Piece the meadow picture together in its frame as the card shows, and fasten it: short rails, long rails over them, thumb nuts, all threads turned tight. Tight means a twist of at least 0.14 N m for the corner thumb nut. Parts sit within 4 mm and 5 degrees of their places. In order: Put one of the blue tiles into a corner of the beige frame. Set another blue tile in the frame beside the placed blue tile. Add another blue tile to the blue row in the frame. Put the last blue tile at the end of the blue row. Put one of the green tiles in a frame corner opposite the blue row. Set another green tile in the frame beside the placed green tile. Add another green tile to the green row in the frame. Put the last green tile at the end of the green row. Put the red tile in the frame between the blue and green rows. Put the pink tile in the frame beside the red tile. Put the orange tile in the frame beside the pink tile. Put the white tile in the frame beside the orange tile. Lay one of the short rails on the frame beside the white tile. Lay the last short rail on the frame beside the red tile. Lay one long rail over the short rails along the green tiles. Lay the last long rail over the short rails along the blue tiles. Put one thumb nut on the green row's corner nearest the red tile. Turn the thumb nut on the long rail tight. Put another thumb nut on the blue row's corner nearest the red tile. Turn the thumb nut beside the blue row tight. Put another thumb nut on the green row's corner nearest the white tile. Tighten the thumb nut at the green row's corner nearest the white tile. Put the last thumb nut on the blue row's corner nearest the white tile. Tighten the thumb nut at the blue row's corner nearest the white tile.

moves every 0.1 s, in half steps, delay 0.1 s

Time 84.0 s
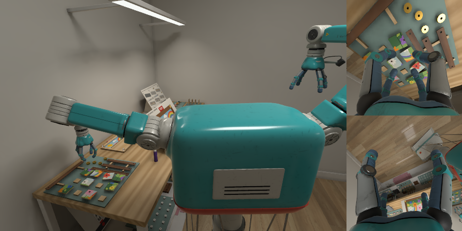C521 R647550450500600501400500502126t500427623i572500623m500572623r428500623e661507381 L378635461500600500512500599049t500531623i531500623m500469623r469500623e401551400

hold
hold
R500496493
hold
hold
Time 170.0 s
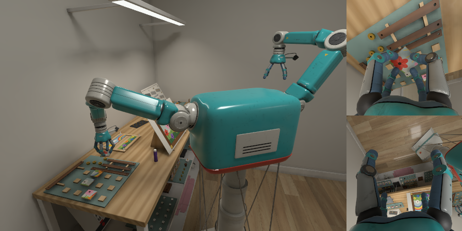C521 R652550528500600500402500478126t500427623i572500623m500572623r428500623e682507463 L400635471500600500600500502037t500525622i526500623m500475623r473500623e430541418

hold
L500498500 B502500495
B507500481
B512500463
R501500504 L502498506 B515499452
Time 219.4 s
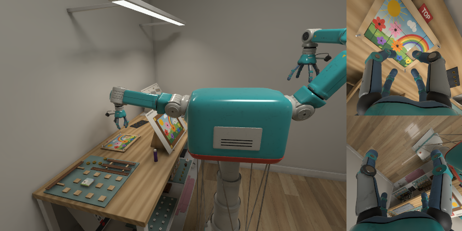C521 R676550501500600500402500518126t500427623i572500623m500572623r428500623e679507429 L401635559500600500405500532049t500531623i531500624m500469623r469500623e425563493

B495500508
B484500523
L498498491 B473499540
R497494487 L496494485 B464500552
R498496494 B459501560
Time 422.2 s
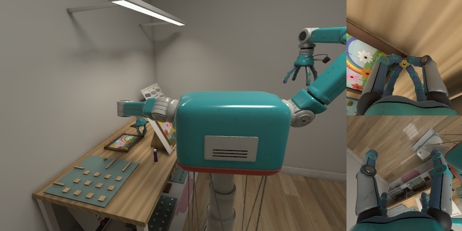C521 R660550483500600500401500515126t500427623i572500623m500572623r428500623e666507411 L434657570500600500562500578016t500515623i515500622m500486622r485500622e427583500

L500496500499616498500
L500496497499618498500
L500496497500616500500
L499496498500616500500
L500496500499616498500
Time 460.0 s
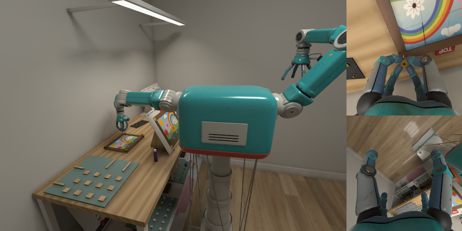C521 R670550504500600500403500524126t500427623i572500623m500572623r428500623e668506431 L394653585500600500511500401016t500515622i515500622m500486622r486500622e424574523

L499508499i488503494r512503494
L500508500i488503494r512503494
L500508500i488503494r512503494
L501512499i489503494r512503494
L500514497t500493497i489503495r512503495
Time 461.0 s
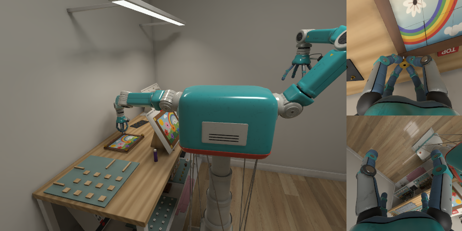C521 R670550503500600501403500524126t500427623i572500623m500572623r428500623e669506431 L393656585500600501510501400015t500515622i514500621m500486622r485500622e424577525

L501514499499550499500i490503496r513503494
L503514497499576499500i490503496r513503494
L503514497499600499500i490503496r513503494
L501514496499610499500i490503496r513503494
L500514497499612499500i490503496r513503494
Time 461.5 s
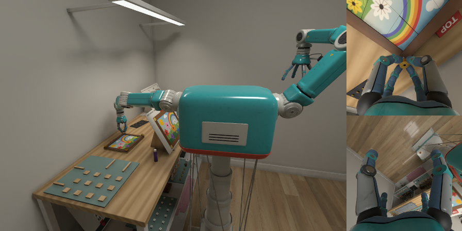C521 R670550503500600501403500524126t500427623i572500623m500572623r428500623e669506431 L394656585500600501448501415015t500515622i514500622m500486622r485500622e425577525

L500514497497614500500i490503496r513503494
L500514494499614501500i490503496r513503494
L499512496500614500500i489503495r513503493
L499500499500610500500i488503494r512503494
L499500499500612500500i488503494r511503494
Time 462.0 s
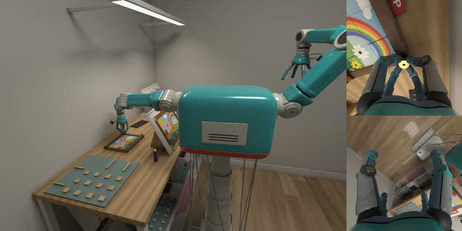C521 R670550504500600500403500524126t500427623i572500623m500572623r428500623e668506431 L394658585500600500400500502015t500514622i515500623m500485623r486500622e424578524

L499500499499610499500i488503494r511503494
L497500500499612499500i488503494r511503494
L497500500500612500500i488503494r512503494
L499500499500612500500i488503494m500512494r512503495
L499500499499612499500i488503494r511503495
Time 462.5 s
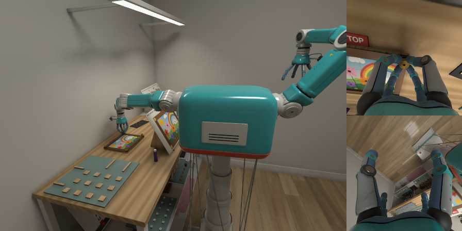C521 R670550504500600500403500524126t500427623i572500623m500572623r428500623e668506431 L394658585500600500451500587015t500514622i515500623m500485623r486500622e424579524

L499500499499612499500i488503494r512503494
L499500499501612499500i488503494r512503494
L499500499501610499500i488503494r512503494
L499500499500610500500i488503494r512503495
L500500500500612500500i488503494r512503495
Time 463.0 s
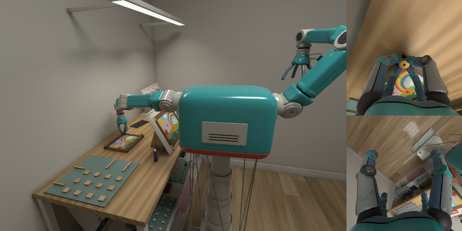C521 R670550504500600500403500524126t500427623i572500623m500572623r428500623e668506431 L394658585500600500550500587015t500515622i514500623m500486622r486500622e424580523

L500500500499610499500i488503494r511503495
L499500499499612499500i488503494r512503495
L499500499500612500500i488503494r511503495
L499500499501612499500i488503494r511503495
L499500499500612497500i488503494r511503495
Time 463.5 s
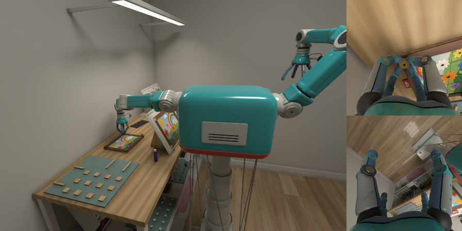C521 R670550504500600500403500524126t500427623i572500623m500572623r428500623e669506431 L394658585500600500600500502015t500515622i515500623m500486622r486500622e424581523

L499500499499612499500i488503494r511503495
L500500500500608500500i488503494r511503495
L499500499500590500500i488503494r511503495
L499500499500566500500i488503494r511503495
L499500499500536500500i488503493r511503494
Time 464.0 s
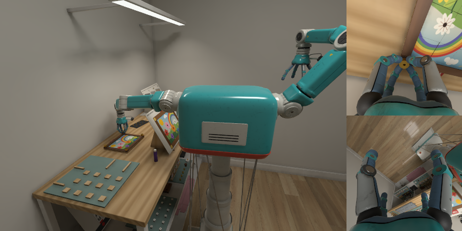C521 R670550503500600500403500524126t500427623i572500623m500572623r428500623e669506431 L394658585500600500562500421015t500515622i515500623m500486622r486500622e424581523

Li488503493r511503494
L499500499500502500500i488503494r511503495
Li488503493r511503495
Lt500494497i490503495m500508496r508503496
L499500499500496500500t500498499i497501499m500503499r503501499
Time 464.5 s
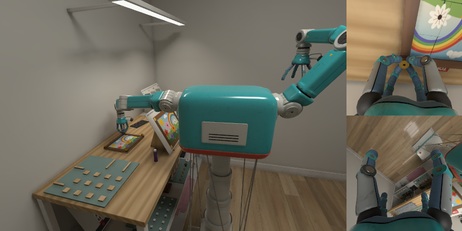C521 R670550504500600500403500524126t500427623i572500623m500572623r428500623e669506431 L394658585499600500553500415015t500515622i515500622m500486622r486500622e424581523

L499498499500486500500t500501500i501500500m500499500r499500500
L499498499500446500500t500502500i502500500m500498500r498500500
L500498500500406500500t500503500i503500500m500497500r497500500
L500498500500386500500
L500496500501384501500
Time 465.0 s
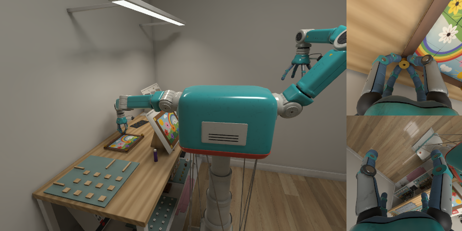C521 R670550504500600500403500524126t500427623i572500623m500572623r428500623e669506431 L394658585500600499586500449021t500518622i518500623m500483623r483500622e424581523

L500496500501384501500t500501500m500498500r499500500
L500496500501382501500t500501500i501500500m500498500r498500500
L500496500501384501500t500502501r498500501
L500494500500384500500i502500500r498500501
L500494500500382500500
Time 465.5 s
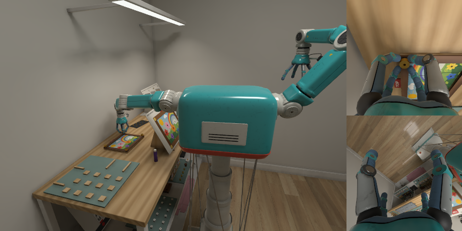C521 R670550504500600500403500524126t500427623i572500623m500572623r428500623e669506431 L394658585500600500585500553025t500520623i519500623m500481623r481500622e424580523

L500496500500384503500m500499500
L499496499500384503500
L500498497500384500500
L501498499500382500500
L500496500501384501500
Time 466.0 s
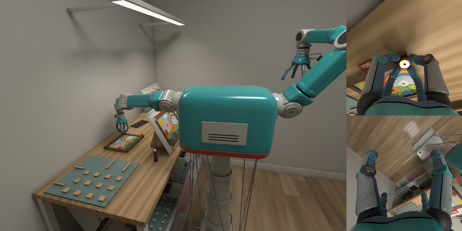C521 R670550504500600500403500524126t500427623i572500623m500572623r428500623e669506431 L394657585500600500494500600027t500520623i521500623m500480623r480500623e424580524

L500496500500384503500
L499496499499384501500
L500496500500384500500
L500498500501384501500
L501498499501384501500
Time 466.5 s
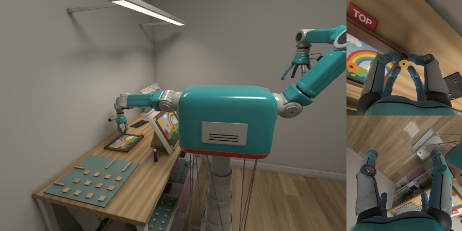C521 R670550504500600500403500524126t500427623i572500623m500572623r428500623e669506431 L394657585500600500409500541027t500520623i521500623m500480623r480500623e424579524

L501498499500382500500
L499498499499382501500
L499498499499382501500
L500498500501384501500
L500496500501384501500
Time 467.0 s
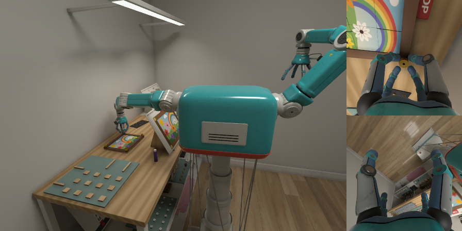C521 R670550504500600500403500524126t500427623i572500623m500572623r428500623e669506431 L394657585500600500421500438027t500520623i521500623m500480623r480500623e424578524

L500496497500384500500
L499498499500388500500
L500498500500406500500
L501498499500432500500
L500498500500464500500
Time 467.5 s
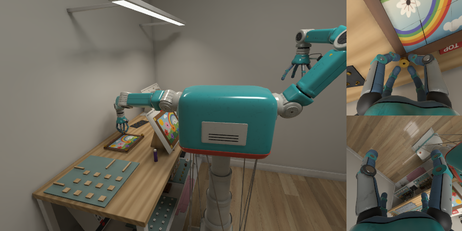C521 R670550504500600500403500524126t500427623i572500623m500572623r428500623e669506431 L394657585500600500506500400027t500520623i521500623m500480623r480500623e425577525

L500498500500488500500
hold
hold
L499498499500502500500t500495500i496500500m500503500r504500500
L499498499500504500500m500504500
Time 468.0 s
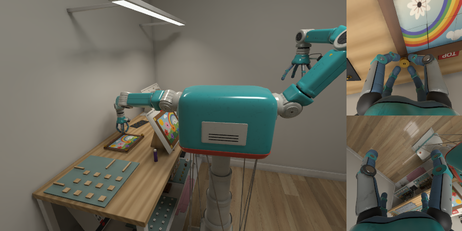C521 R670550504500600500403500524126t500427623i572500623m500572623r428500623e669506431 L394657585500600500516500401027t500520623i521500623m500480623r480500623e425577525

L500498500500508500500t500495500i495500500r505500500
L500500500500518500500t500499500i498500500r501500500
L500500500500556500500t500496498i495500498m500504498r504500498
L500498500500594500500t500493496i491500495m500508496r509500495
L500498500500612500500t500491495i489500494m500510495r511500494
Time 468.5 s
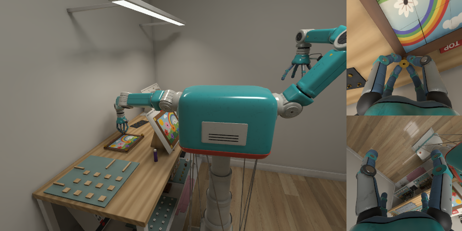C521 R670550504500600500403500524126t500427623i572500623m500572623r428500623e669506431 L394657585500600500485500401018t500516623i517500623m500484622r485500623e425578525

L499498499501614499500
L500496500501614499500i490500495
L500496500500616500500
L501496499500618500500
L501496499499616499500m500509496
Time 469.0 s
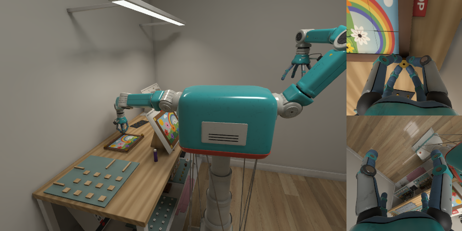C521 R670550504500600500403500524126t500427623i572500623m500572623r428500623e669506431 L394657585500600500406500465016t500515622i515500622m500485622r486500622e424578524

L499496499499616499500
L499496499500616500500
L499496499501616499500
L500496500501616499500
L501498499499616499500
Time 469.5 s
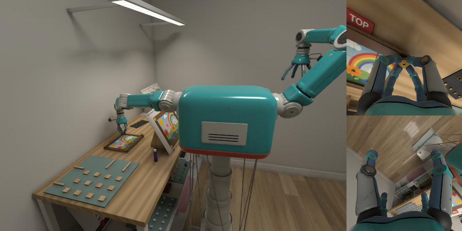C521 R670550504500600500403500524126t500427623i572500623m500572623r428500623e669506431 L394657585500600500425500566016t500514622i515500622m500485622r486500622e424579524

L501496499500616500500
L500496500500616500500
L500496500501616499500
L500496500500616497500
L500496500499614499500
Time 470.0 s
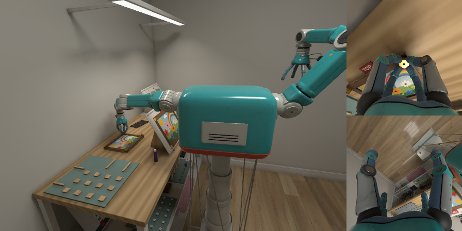C521 R670550504500600500403500524126t500427623i572500623m500572623r428500623e669506431 L394657585500600500522500597016t500515622i515500622m500485622r486500622e424580523

L500496500500616500500
L500496500501616499500
L499496499500616500500
L499496499500616500500
L500496497499616499500
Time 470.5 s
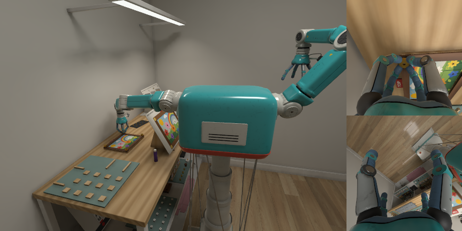C521 R670550504500600500403500524126t500427623i572500623m500572623r428500623e669506431 L394657585500600500596500527016t500515622i515500622m500485622r486500622e424581523

L501496499499616499500
L501496499499614499500
L499496499500612497500
L499496499501594499500
L501496499500568500500
